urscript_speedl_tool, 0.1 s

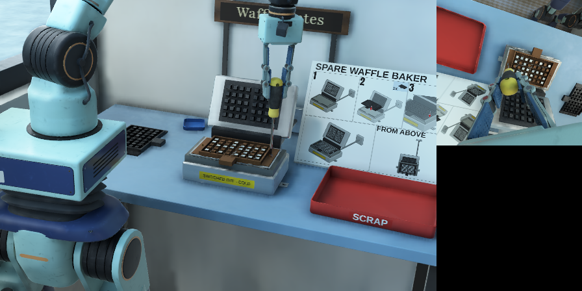R 159 452 1458, -1 100 0, -98 -1 -21, 31. Base. Camera 713, 1 39 92, 100 -4 0

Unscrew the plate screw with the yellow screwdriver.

speedl(in_tool([-0.001, -0.002, 0.009, -0.03, -0.06, 0.99]), a=5)
rq_move(216)
set_base([0.000, 0.000, 0.00])
